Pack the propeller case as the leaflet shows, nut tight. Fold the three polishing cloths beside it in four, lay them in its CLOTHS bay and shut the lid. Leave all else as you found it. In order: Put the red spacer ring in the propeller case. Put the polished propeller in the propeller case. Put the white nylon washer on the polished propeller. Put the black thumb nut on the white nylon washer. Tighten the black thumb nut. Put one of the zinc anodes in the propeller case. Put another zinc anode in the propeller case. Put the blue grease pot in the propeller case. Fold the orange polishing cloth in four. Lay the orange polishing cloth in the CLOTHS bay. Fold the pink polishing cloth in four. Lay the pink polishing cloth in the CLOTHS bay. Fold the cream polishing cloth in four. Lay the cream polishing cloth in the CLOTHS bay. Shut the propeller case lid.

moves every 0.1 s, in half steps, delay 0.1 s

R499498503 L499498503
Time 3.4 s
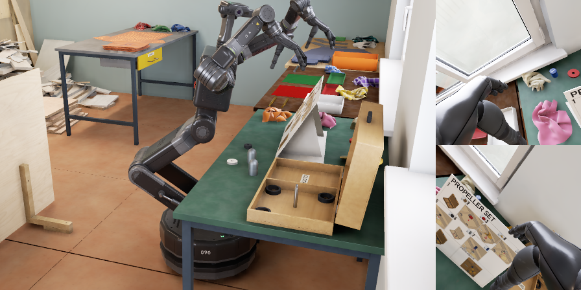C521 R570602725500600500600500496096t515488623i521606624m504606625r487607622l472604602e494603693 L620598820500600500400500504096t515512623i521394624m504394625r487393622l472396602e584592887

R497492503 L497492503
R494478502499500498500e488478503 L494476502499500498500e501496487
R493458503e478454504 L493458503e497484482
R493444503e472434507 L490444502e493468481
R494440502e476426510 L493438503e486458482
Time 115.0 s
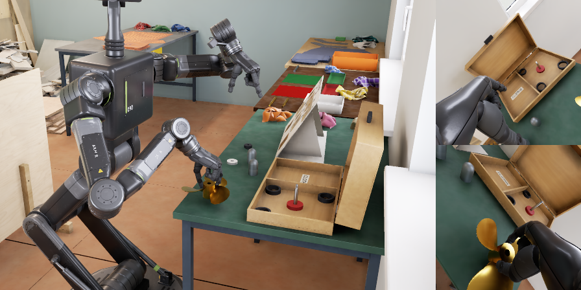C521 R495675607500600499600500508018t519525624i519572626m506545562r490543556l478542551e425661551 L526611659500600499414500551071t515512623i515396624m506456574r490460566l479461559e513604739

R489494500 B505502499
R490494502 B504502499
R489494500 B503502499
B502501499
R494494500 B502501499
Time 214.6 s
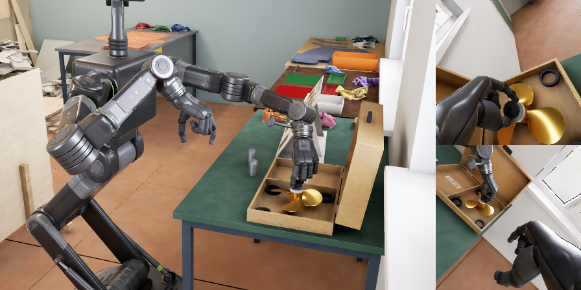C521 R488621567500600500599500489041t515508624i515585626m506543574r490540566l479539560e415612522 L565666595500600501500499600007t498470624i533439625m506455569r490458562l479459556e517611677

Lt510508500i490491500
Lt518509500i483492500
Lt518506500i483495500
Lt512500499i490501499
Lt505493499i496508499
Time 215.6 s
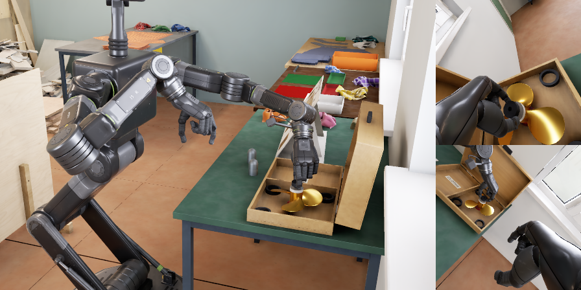C521 R488621567500600500599500489041t515508624i515585626m506543574r490540566l479539560e415612522 L565667595500600501501499600017t516476624i515432625m506455569r490458562l479459556e517611677

Lt494488498i505511497
Lt494487498i506512497
Lt495486498i505512497
Lt496486498i504513497
Lt498486498i502513497
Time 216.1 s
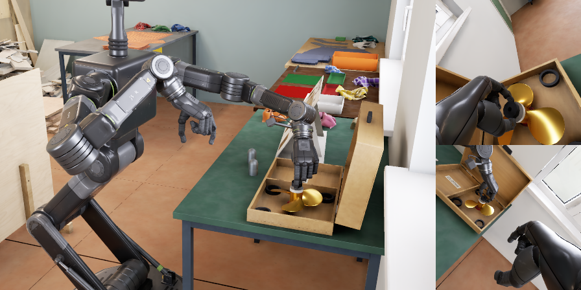C521 R488621567500600500599500489041t515508624i515585626m506543574r490540566l479539560e415612522 L565667595500600501500499600014t507474624i524434625m506455569r490458562l479459556e517611677

L499498503t496497500i504503500
Lt496500500i504500500
Lt495502500i503497500
Lt499504500i501496500
Lt506507500i494494500
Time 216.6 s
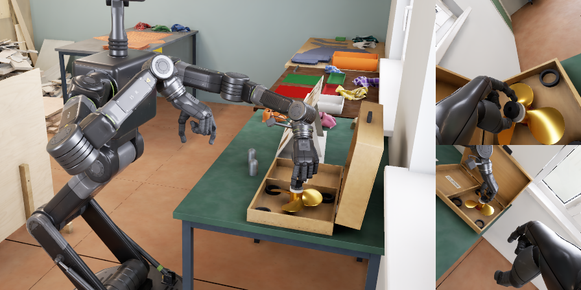C521 R488621567500600500599500489041t515508624i515585626m506543574r490540566l479539560e415612522 L565667595500600501500499600011t500472624i532436625m506455569r490458562l479459556e517611677

Lt514507500i487493500
Lt517506500i483495500
Lt513501500i488499500
Lt507495499i495506499
Lt502489498i500511498
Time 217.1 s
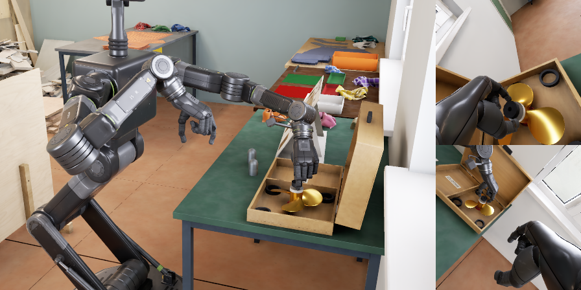C521 R488621567501600500599499489041t515508624i515585626m506543574r490540566l479539560e415612522 L565667595500600501501499600023t516480625i515428626m506455569r490458562l479459556e517611677

Lt500487498i501513498
Lt498489498i502511498
Lt498490498
Lt497490498
L499498503i502511497
Lt497490498i503511497
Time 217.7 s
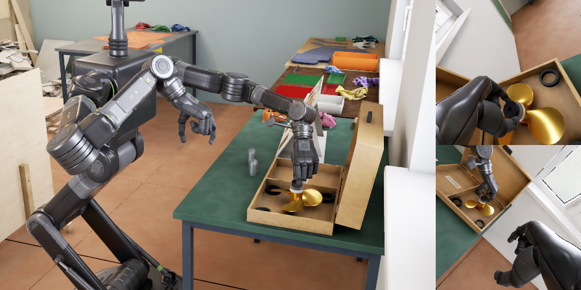C521 R488621567500600500599500489041t515508624i515585626m506543574r490540566l479539560e415612522 L565667595500600501501499600017t516476624i516432625m506455569r490458562l479459556e517611677

Lt497489498
Lt497489498i503511497
Lt497489498
hold
Lt498501500i501499500
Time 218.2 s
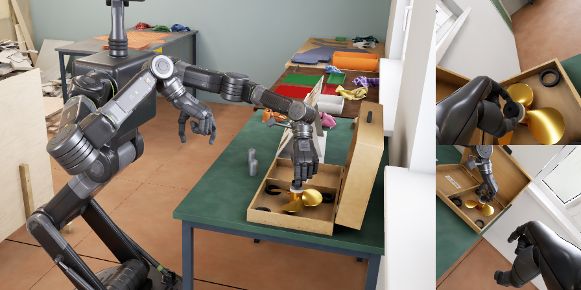C521 R488621567500600500599500489041t515508624i515585626m506543574r490540566l479539560e415612522 L565667595500600501500499600017t513476624i519433625m506455569r490458562l479459556e517611676

Lt498504500i501496500
Li501496500
Lt501503500i499497500
Lt504502500i496498500
Lt507501500i494499500
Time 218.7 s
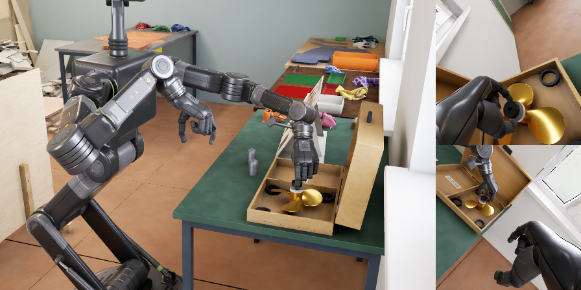C521 R488621567500600500599500489041t515508624i515585626m506543574r490540566l479539560e415612522 L565667595500600501500499600022t511480624i520429625m506455569r490458562l479459556e517611676

Lt506499500i496501500
Lt503496499i498504499
Lt501491499i500509499
Lt500487498i501513498
Lt498489498i502512498
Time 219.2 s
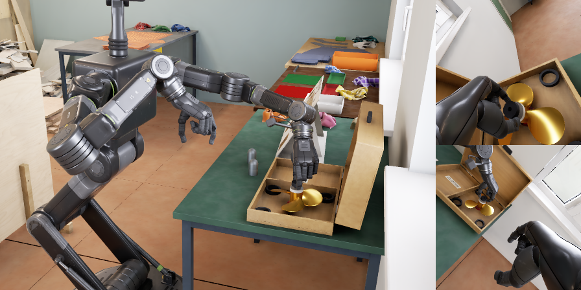C521 R488621567500600500599500489041t515508624i515585626m506543574r490540566l479539560e415612522 L565667595500600501501499600019t518477624i515431625m506455569r490458562l479459556e517611677

hold
hold
Lt498490498
Lt498490498
hold
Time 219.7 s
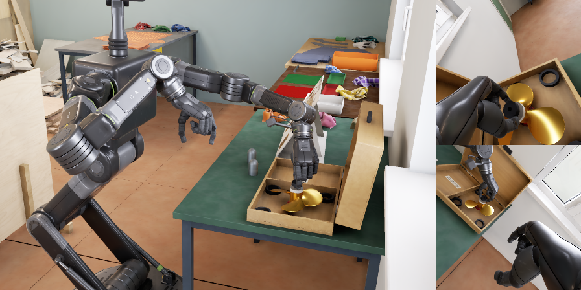C521 R488621567500600500599500489041t515508624i515585626m506543574r490540566l479539560e415612522 L565667595500600501500499600017t516476624i515433625m506455569r490458562l479459556e517611677

Lt498490498
Li502510497
hold
Lt499500500i501500500
Lt500503500i500496500
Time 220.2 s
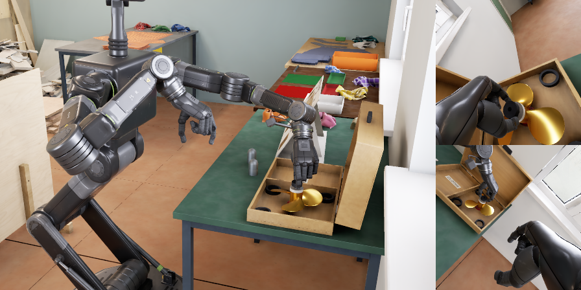C521 R488621567500600500599500489041t515508624i515585626m506543574r490540566l479539560e415612522 L565667595500600501500499600017t515476624i516433625m506455569r490458562l479459556e517611677

Lt500504500i500495500
hold
Lt502502500i499498500
Li498500500
Lt503501500
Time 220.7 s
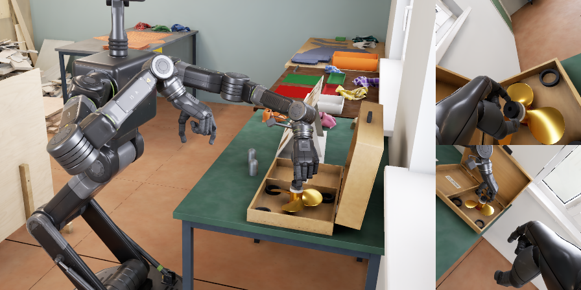C521 R488621567500600500599500489041t515508624i515585626m506543574r490540566l479539560e415612522 L565667595500600501501499600023t516480624i516428625m506455569r490458562l479459556e517611676

Lt502498500i499503500
Lt501493499i501507499
Lt500488499i501512499
Lt500487498i502513498
Lt497490498
hold
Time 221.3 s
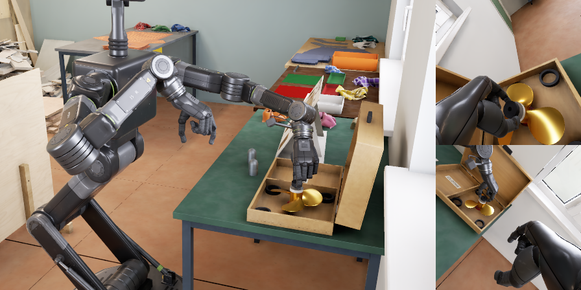C521 R488621567500600500599500489041t515508624i515585626m506543574r490540566l479539560e415612522 L565667595500600501501499600017t518476624i515432625m506455569r490458562l479459556e517611677

hold
hold
hold
Lt498490498
hold
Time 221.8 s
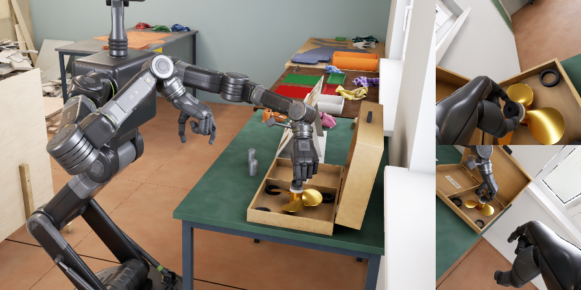C521 R488621567500600500599500489041t515508624i515585626m506543574r490540566l479539560e415612522 L565667595500600501500499600017t517476624i515433625m506455569r490458562l479459556e517611677

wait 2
Lt500493499i500506499
Lt501501500i500499500
Lt500505500i499495500
hold
Li500497500
hold
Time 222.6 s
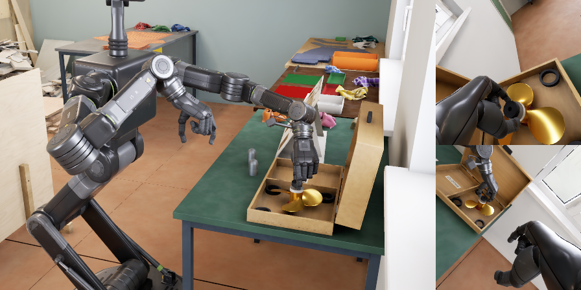C521 R488621567500600500599500489041t515508624i515585626m506543574r490540566l479539560e415612522 L565667595500600501500499600022t517479624i515429625m506455569r490458562l479459556e517611676

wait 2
Lt499499500i500499500m500501503r500501502l500500501
Lm500501504r500500502l500500502
Lm500501504
Lt499495500i500505500r500501503l500501503
hold
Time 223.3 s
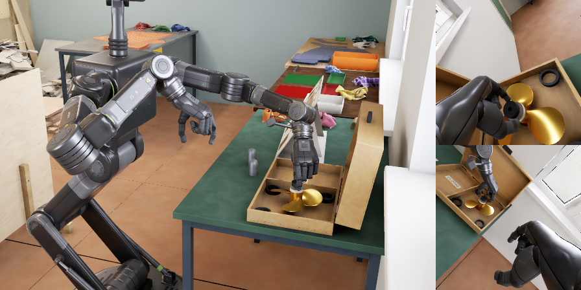C521 R488621567500600500599500489041t515508624i515585626m506543574r490540566l479539560e415612522 L565667595500600501501499600023t516480624i515427626m506456573r490458564l479460557e517611677

Li500506500m500500501l500501502
Lt500501500i500506500
Lt500499500i500502500
Lt501494499i501506498m500500499r500500499l500500499
Lt501490498i501508497m500500497r500500497l501500497
Li501508498
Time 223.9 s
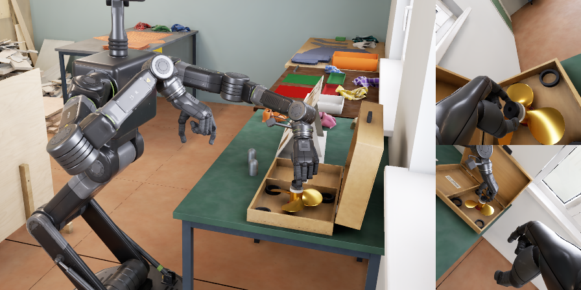C521 R488621567500600500599500489041t515508624i515585626m506543574r490540566l479539560e414612522 L565667595500600501501499600017t515477624i515432625m506457574r490460566l478461559e517611676

Li501509498m500500497r500500497
Lm500500497r500500497l501500498
Lm500500497l500500498
Lm500500497r500500497l500500498
Lm500500497r500500497l500500498
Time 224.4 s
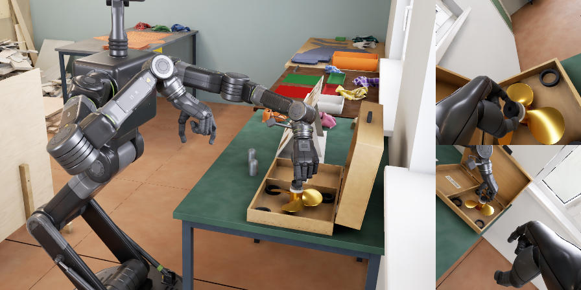C521 R488621567500600500599500489041t515508624i515585626m506543574r490540566l479539560e415612522 L565667595500600501501499600016t515476624i515433625m507456569r491460561l479461555e517611677

hold
Lm500500497r499499497l500499498
hold
hold
Lm500499498r500499499l500499499
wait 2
Lm500499499r500499499l500499499
hold
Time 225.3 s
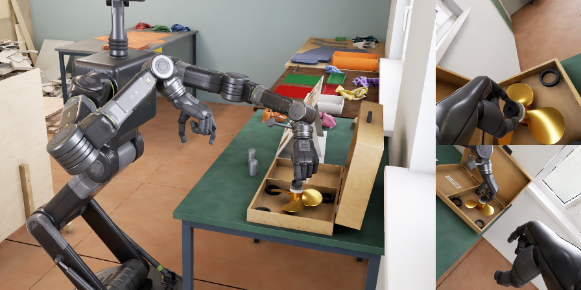C521 R488621567500600500599500489041t515508624i515585626m506543574r490540566l479539560e415612522 L565667595500600501501499600017t515476624i515433625m507455563r490458556l478458551e517611677

hold
Lt500496499i500504499m500501502r500501501l500501501
Lt500504500i500496500m500501503r500501503l500501502
Lt500505500i500495500m500501503l501501503
Lt501504500m500500503r500500503
Lt502502500i499498500l501500502
Lm500500502r500500502
Lt501499500i499501500l500500501
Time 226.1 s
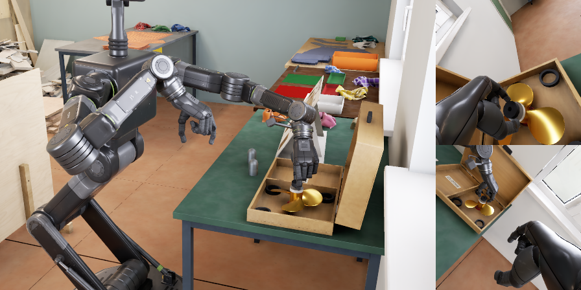C521 R488621567500600500599500489041t515508624i515585626m506543574r490540566l479539560e414612522 L565667595500600501501499600024t516481624i515428625m507456567r490459560l479459554e517611677

Lt500495500i500505500m500500501
Lt500490499i501511499m500500501r500501501l500500501
Lt500487498i502513498
Lt498489498i502511498m500500501
Lt497490498m500500501r500500501
Lt496489498i504511497l500501501
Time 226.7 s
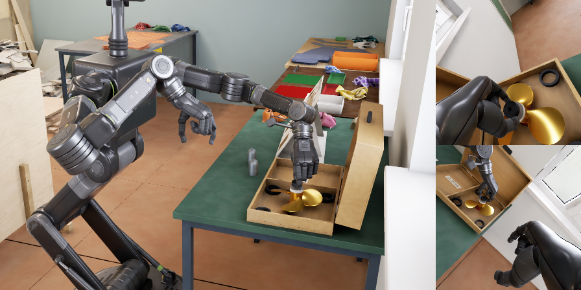C521 R488621567500600500599500489041t515508624i515585626m506543574r490540566l479539560e415612522 L565667595500600501501499600016t517476624i515433625m507456568r490460562l478459556e517611676

Lt494488498i505511497
Lt493487498i506512497
Lt494486498i506513497m500500501
Lt495485498i505514497
Lt497485498i503514497
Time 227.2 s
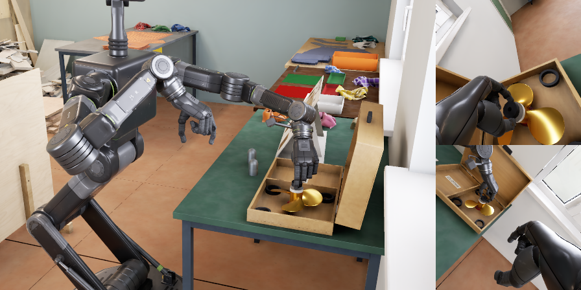C521 R488621567501600500599499489041t515508624i515585626m506543574r490540566l479539560e415612522 L565667595500600501501499600014t507474624i523434625m507456569r490460562l478460557e517611677

Lt499485499i500514497
Lt495497500i503503500
Lt495501500i504499500
Lt496502500i503498500
Lt501506500i498495500
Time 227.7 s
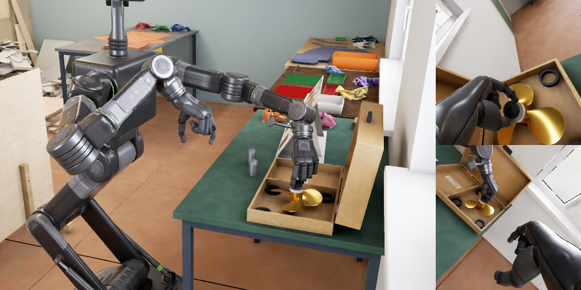C521 R488621567500600500599500489041t515508624i515585626m506543574r490540566l479539560e415612522 L565667595500600501500499600007t498469624i533438626m507456570r490460562l478460557e517611676

Lt510509500i491492500
Lt517509500i483491500
Lt518507500i483494500
Lt512500499i489501499
Lt506493499i497508499
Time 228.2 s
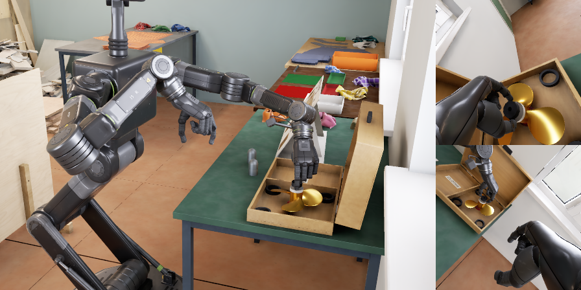C521 R488621567500600500599500489041t515508624i515585626m506543574r490540566l479539560e415612522 L565667595500600501501499600022t511479624i519428626m507456570r490460563l478460557e517611677

Lt502488498i501513498
Lt498489498i502512498
Lt497490498
Lt496490498i503511497
Lt495489498i504511497
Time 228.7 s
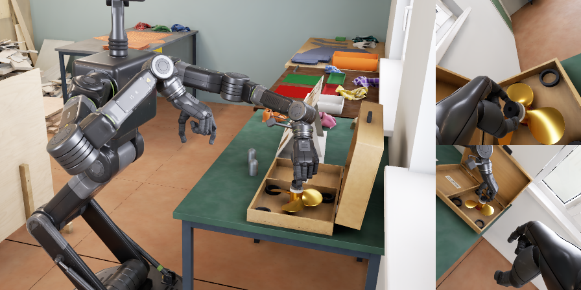C521 R488621567500600500599500489041t515508624i515585626m506543574r490540566l479539560e415612522 L565667595500600501501499600016t516476624i515433625m507456570r490460563l478460557e517611677

Lt494488498i506512497
Lt494486498i507512497
Lt494485498i506513497
Lt496485498i504514497
L499498503t498485499i501514497
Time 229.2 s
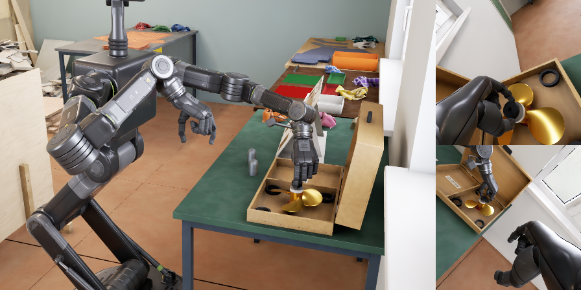C521 R488621567500600500599500489041t515508624i515585626m506543574r490540566l479539560e415612522 L565667595500600501500499600012t506473624i526435625m507456570r490460563l478460557e517611677

Lt495496500i503504500
Lt495500500i503500500
Lt495502500i503498500
Lt499504500i501496500
Lt506508500i494493500
